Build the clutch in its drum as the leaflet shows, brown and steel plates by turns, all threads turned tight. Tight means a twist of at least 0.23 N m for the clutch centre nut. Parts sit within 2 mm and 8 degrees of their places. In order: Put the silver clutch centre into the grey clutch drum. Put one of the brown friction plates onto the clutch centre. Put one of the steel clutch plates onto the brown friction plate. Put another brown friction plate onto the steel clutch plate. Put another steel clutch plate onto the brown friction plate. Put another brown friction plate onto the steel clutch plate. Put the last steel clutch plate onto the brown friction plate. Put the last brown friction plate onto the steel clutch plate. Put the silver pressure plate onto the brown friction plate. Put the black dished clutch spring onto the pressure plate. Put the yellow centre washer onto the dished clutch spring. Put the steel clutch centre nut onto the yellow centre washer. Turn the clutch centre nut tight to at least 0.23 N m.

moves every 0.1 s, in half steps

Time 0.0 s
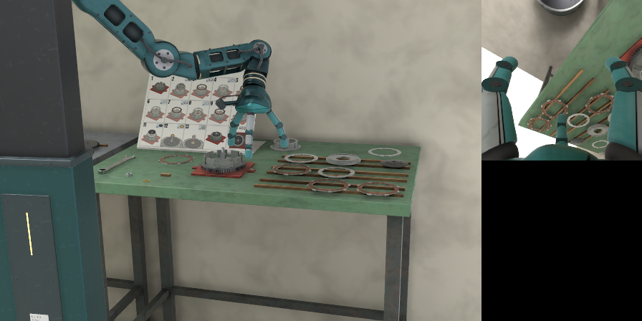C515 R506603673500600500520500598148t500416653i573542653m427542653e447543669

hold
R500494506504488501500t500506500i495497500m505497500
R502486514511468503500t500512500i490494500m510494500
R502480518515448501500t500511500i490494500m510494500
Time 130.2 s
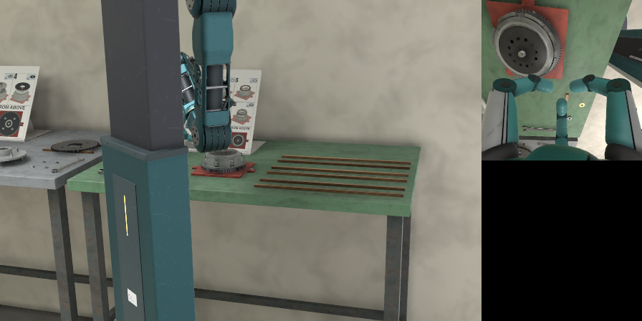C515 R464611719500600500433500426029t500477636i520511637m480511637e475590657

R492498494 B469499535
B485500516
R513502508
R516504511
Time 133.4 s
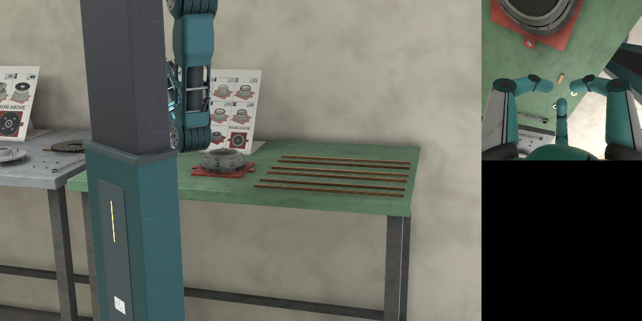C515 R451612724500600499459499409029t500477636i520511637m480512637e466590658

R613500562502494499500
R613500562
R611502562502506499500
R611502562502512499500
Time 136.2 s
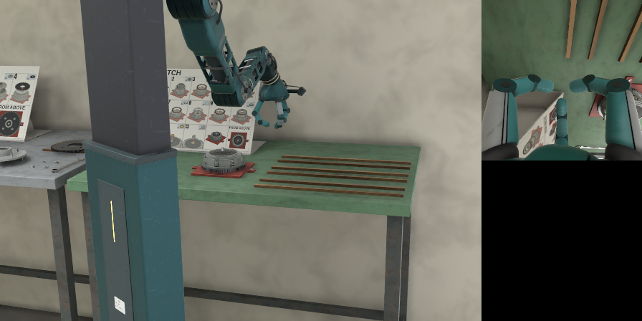C515 R522612773500600500435500424029t500477636i520511637m480512637e490569700

R384500492500454500500
R377500484500464500500
R377500479499474503500
R379500472499482503500
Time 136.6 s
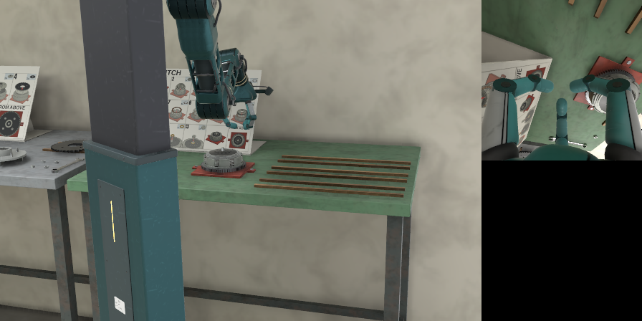C515 R495612770500600500456500410029t500477636i520511637m480512637e479576693

R380502468501488502500
R383502459500492500500
R385500452498494501500
R388500447
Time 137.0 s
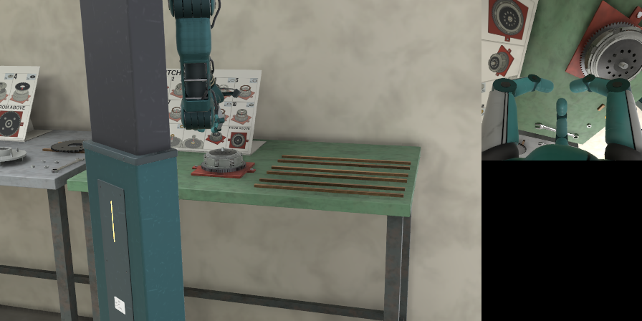C515 R469612760501600500462501408029t500477636i520511637m480512637e469582685

R391500439
R397500431499504503500
R403500424498506501500
R410500418498508501500
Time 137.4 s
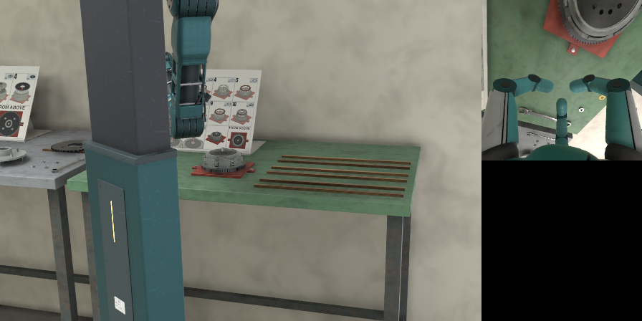C515 R447612745501600500459501409029t500477636i520511637m480512637e461585675

R414500412498510501500
R422502404498514501500
R433506398498518501500
R447516397498520501500
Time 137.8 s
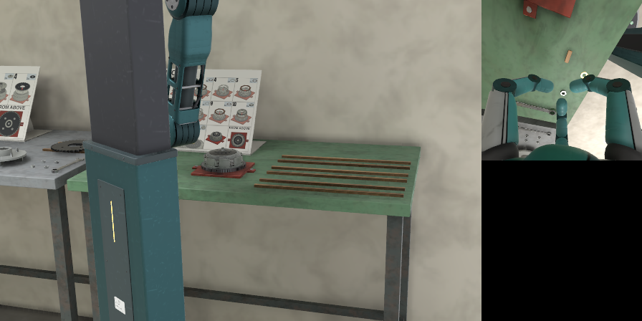C515 R431613724500600501449501414029t500477636i520511637m480512637e457588664

R463528407498518501500
R482546439498514501500
R497560472
R502556493
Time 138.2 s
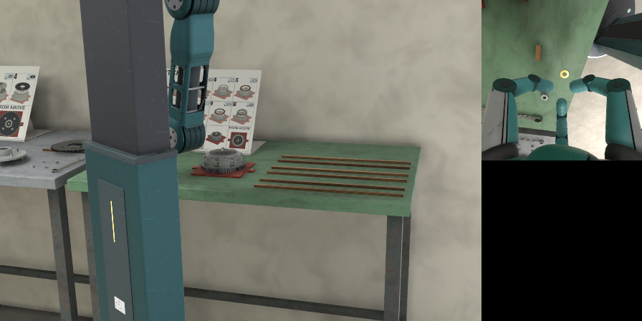C515 R427624712501600500442501418029t500477636i520511637m480512637e461590656

R502544499
R500524500
hold
hold
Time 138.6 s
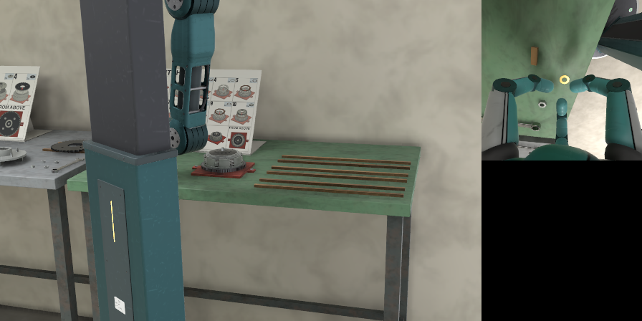C515 R427628712500600500442500418029t500477636i520511637m480512637e463590654

hold
R499522496500488500500
R498544494500478500500
R498546494500480500500
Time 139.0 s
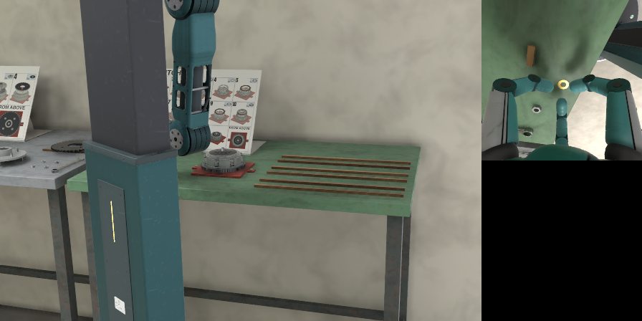C515 R427634711500600500451500413029t500477636i520511637m480512637e465590652

R499536496501488502500
R500520500
R502506499t500502500i497499500m503499500
Rt500504500i496498500m504498500
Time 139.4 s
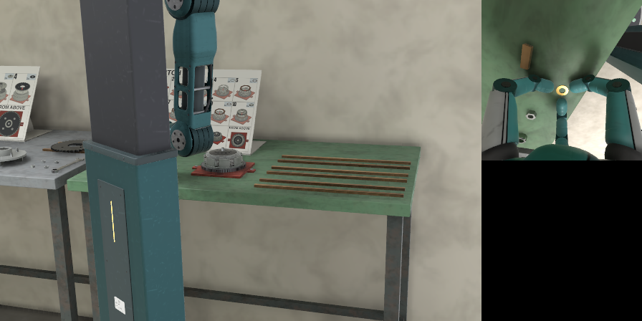C515 R427637711500600500454500411027t500478636i519511636m481511636e466590651

Rt500504500i496498500m504498500
Rt500504500i496498500m504498500
R500502500t500503500i496498500m504498500
Rt500503500i496498500m504498500
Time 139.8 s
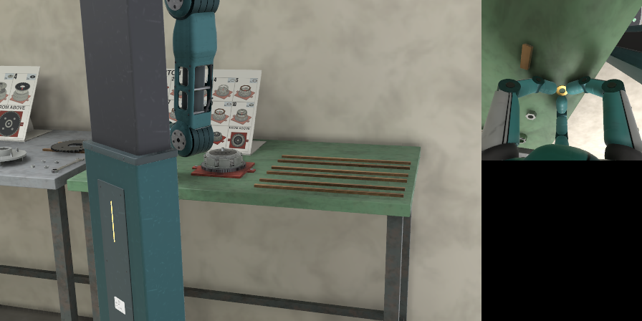C515 R427637711500600500454500411016t500483636i514508636m486508636e467590651

Rt500504500i496498500m504498500
Ri496498500m504498500
Rt500500499i499499499m501499499
Rt500502498i496498497m504498497
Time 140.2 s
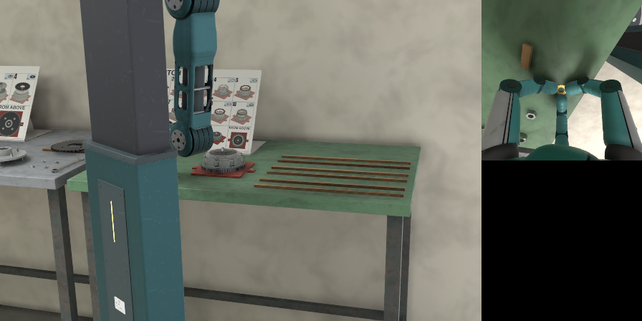C515 R427637711500600500454500411014t500484636i513507637m487507637e466590651

hold
R500498500
R500492500
R501486502
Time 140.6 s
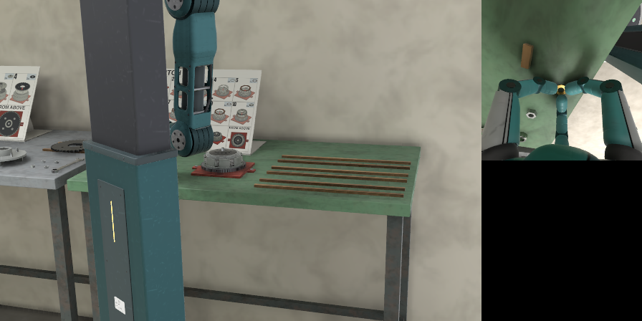C515 R427636711500600500454500411014t500484636i513507636m487507636e466590651

R500480500
R500464500
R505446503500502500500
R527428512500508500500
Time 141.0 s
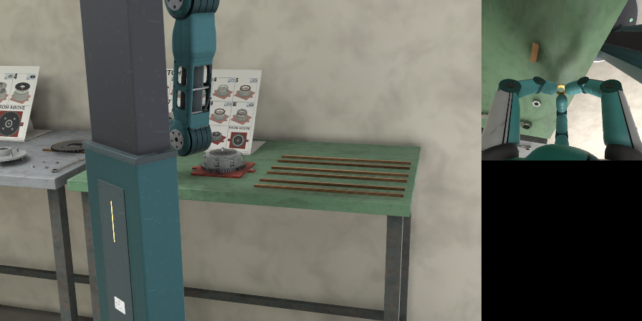C515 R428627711499600500452500412014t500483636i513507636m487507636e465590652

R552422523499514498500
R584444538499518498500
R608474546500518500500
R618492552500518500500
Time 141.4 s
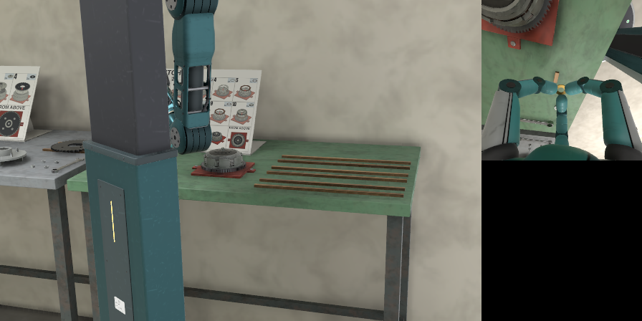C515 R447617720499600500441500419014t500483636i513507636m487507636e466590655

R618498552499520498500
R616502550499520498500
R608502546501518497500
R593502541501514497500
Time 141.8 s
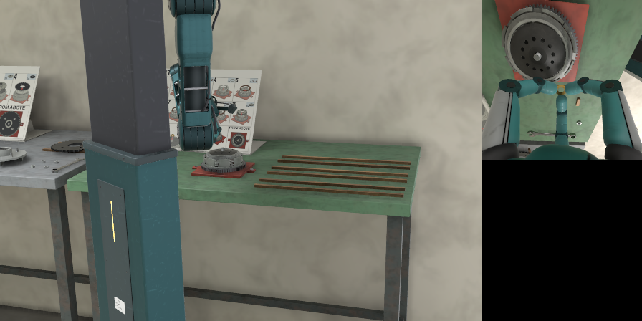C515 R472617730499600499431499428014t500483636i513507636m487507636e468590659

R579504535501512497500
R559506525502510499500
R540508518502508499500
R520506510
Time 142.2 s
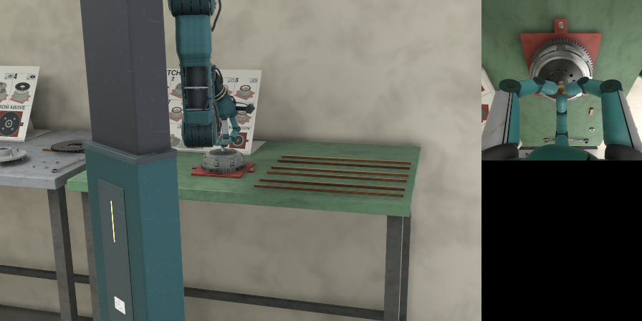C515 R483618735499600500426499433014t500483636i513507636m487507636e471589664

hold
hold
hold
R499502496
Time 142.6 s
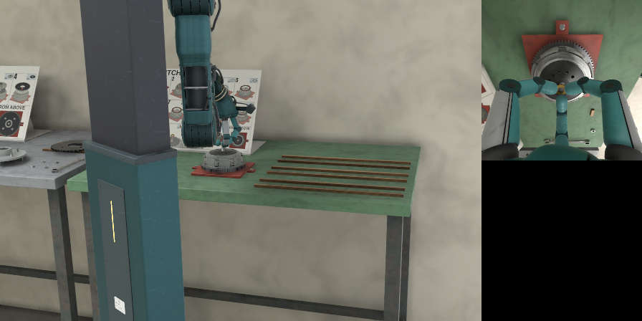C515 R483618735500600500426500433014t500483636i513507636m487507636e471589664

R496504495
R497504497
R498506501
R500508500
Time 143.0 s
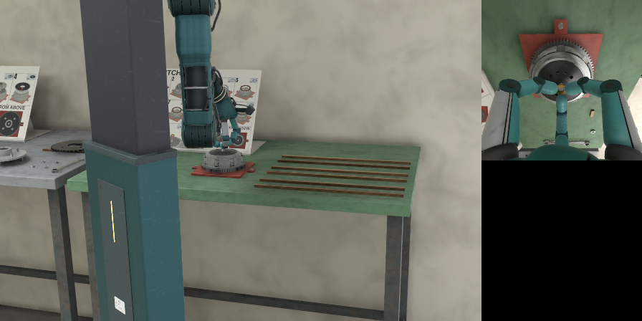C515 R483619735500600500426500433014t500483636i513507636m487507636e471589663

R500508500
R500508500
R500508500
R500506500
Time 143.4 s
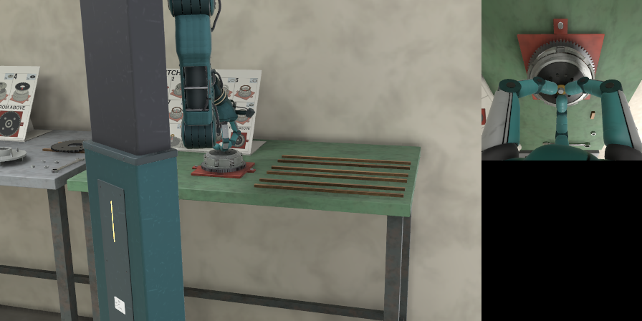C515 R483621735500600500426500433014t500483636i513507636m487507636e471589662

R500504500
hold
R500502500
hold
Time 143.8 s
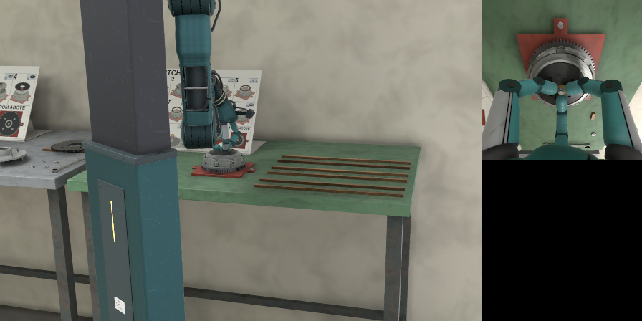C515 R483622735500600500426500433014t500483636i513507636m487507636e471589662

hold
Rt500502499i497498498m503498498
Rt500501499i499499499m501499499
Rt500499500i501500500m499500500
Rt500498500i501501500m499501500
Rt500497500i502501500m498501500
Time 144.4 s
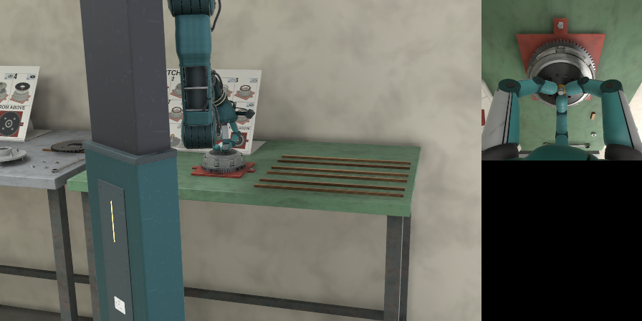C515 R483622735500600500426500433015t500483636i513508636m487508636e471589662

Rt500496500i505503500m495503500
Rt500498500
Rt500499500
R500498500t500499500i502501500m498501500
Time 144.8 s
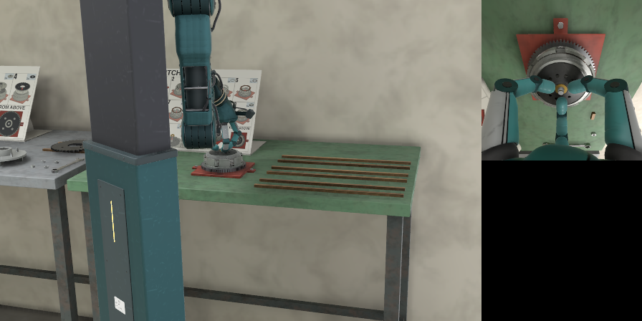C515 R483622735500600500426500433024t500479636i517510636m482510636e471589662

R500494500t500497500i503502500m497501500
R500488500
R500480500
R500476500
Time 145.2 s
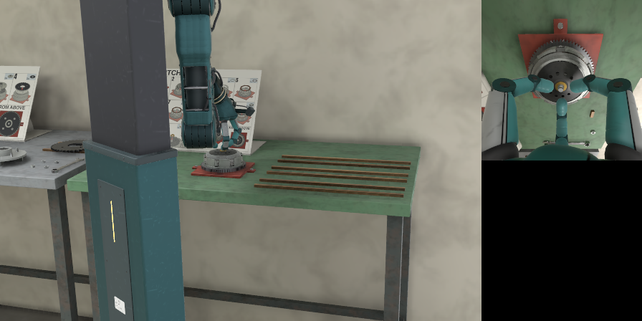C515 R483619735500600500426500433030t500477636i520512636m480512636e471589663

R500484500
hold
hold
hold
R500488500
